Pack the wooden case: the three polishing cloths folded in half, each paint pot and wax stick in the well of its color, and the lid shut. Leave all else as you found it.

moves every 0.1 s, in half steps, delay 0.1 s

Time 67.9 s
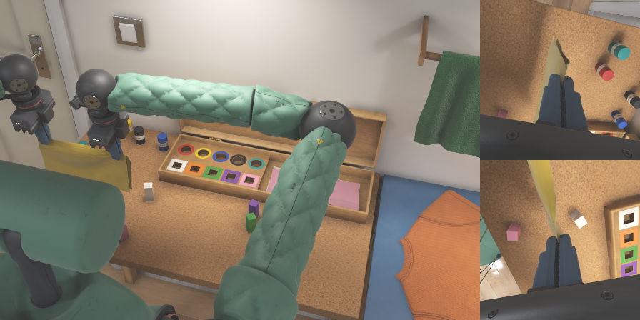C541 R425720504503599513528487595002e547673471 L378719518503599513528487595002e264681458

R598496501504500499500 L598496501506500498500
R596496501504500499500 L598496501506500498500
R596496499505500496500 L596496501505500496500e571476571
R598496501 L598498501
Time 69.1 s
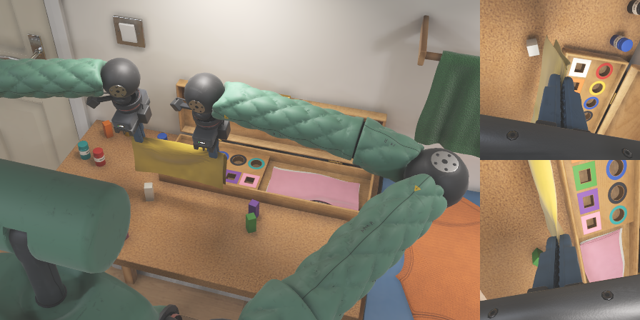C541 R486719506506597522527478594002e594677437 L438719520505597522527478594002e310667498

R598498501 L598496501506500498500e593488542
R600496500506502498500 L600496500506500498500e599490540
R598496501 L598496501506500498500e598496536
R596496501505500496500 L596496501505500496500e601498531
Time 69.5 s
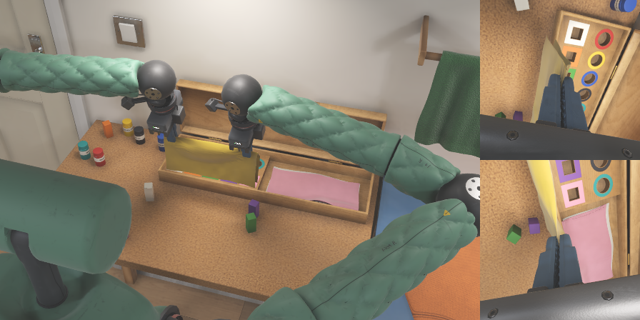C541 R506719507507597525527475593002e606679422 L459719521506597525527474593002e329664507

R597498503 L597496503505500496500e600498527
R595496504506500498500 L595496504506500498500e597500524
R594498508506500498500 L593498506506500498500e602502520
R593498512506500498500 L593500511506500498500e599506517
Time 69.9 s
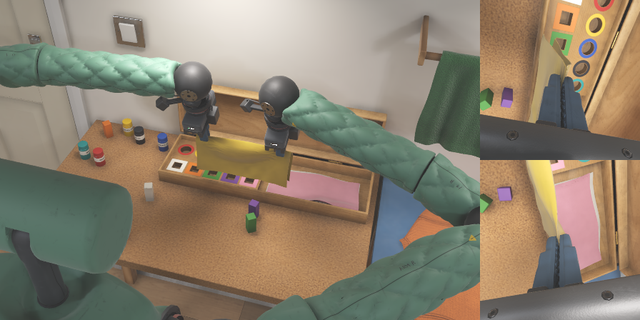C541 R527719507508596527527472592002e614681407 L479719522507596528527471592002e349662512

R591500519505500496500 L589500518507502496500e593506512
R588502524507500496500 L588504524507502496500
R586502529510500497500 L586504531509500495500
R587504535510502497500 L587506535510500497500
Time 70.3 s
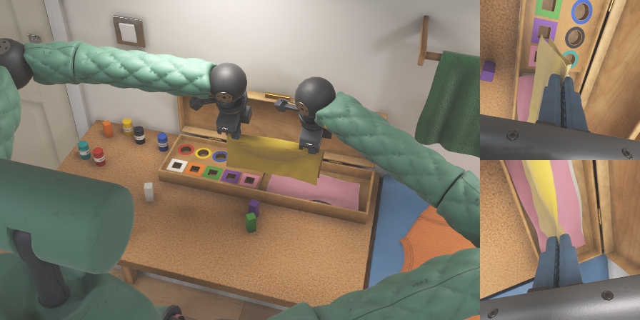C541 R549720512509594532526467591002e620684394 L501720526509594532527467590002e373662515

R586508537510500497500 L585508536510500497500
R582512539510500497500e505512488 L582512539510500497500e585514498
R574516539510500497500 L574520539509500495500
R563524536507500496500 L563524538507500496500
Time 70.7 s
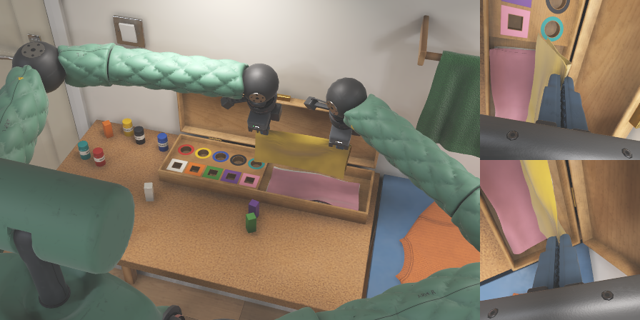C541 R567723520511592537526461588002e622686389 L520723534510592538526461588002e389664515

R549532534507500496500 L548534536508500498500
R536538529 L534538532508500498500
R523534522504500499500 L521536523
R513524515504500499500 L513526515
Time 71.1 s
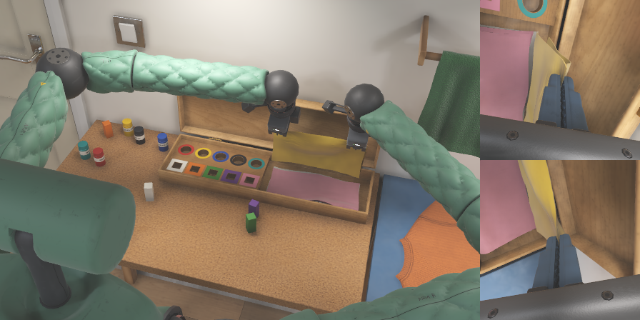C541 R577731527512591541525458587002e622690390 L530730541511590542525457587002e397669515

R506512507 L504512507
L500502500502500499500
hold
hold
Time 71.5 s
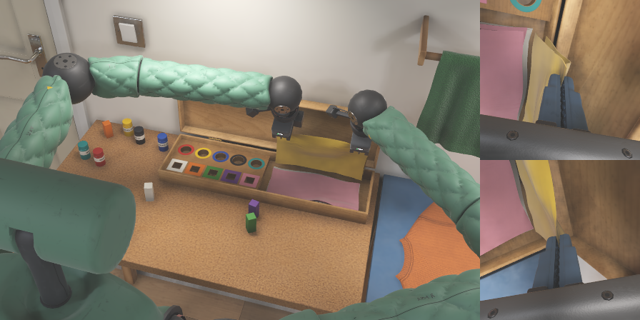C541 R579734529512590542525456586002e622691390 L531734543511590542525456586002e398670515

hold
hold
R496496499 L496496499
R494496500 L494496500e510504499
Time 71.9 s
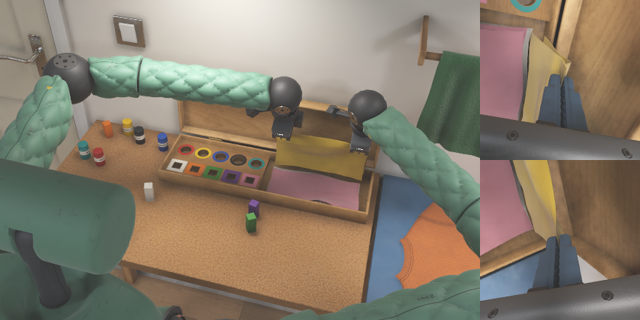C541 R579734529512590542525456586002e622691390 L531734543511590543525456586002e398670515

R494494500
hold
hold
hold
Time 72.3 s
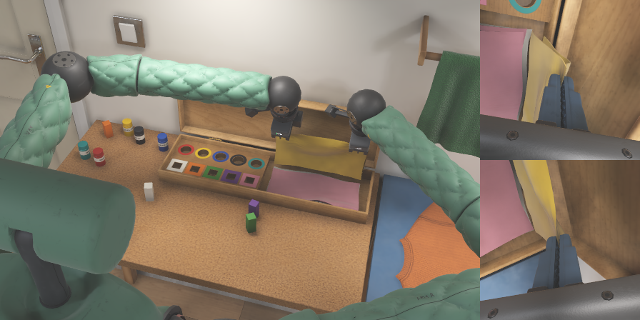C541 R578733529512590542525456586002e622691390 L531733543512590543525456586002e398669515

hold
hold
R495504497 L496504499
R495510497 L495510497
R496516495502500501500 L496518495499500498500
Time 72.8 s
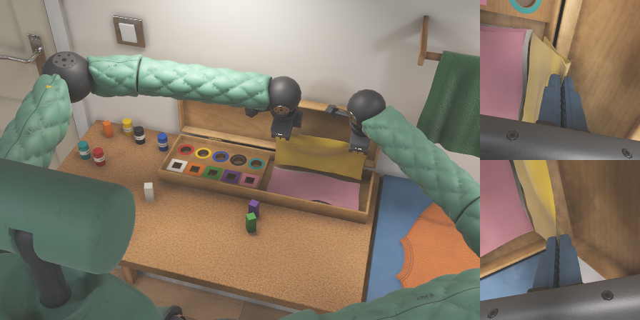C541 R578734529512590542525456586002e622691390 L531734543511590543525456586002e398670515

R495518491 L495518489
R495518483502500499500 L493518483501502498500
R491514476 L491514476
R490512472502500499500 L490512472502500499500
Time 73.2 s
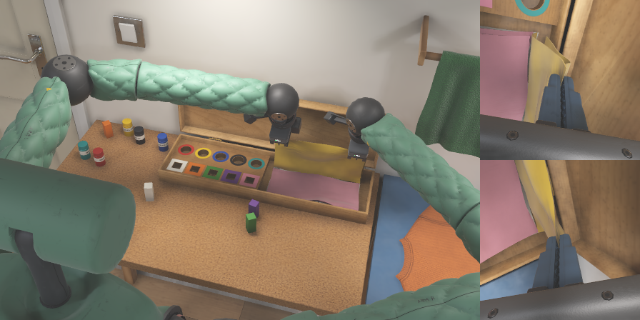C541 R578738527512590543525456586002e622693388 L530738541513590542525456586002e397672515

R490512472 L490512472
R490512472502500499500e504504486 L490514474502500499500
R490514474 L490516474
R489514476504500499500 L490514474502500499500e506510500
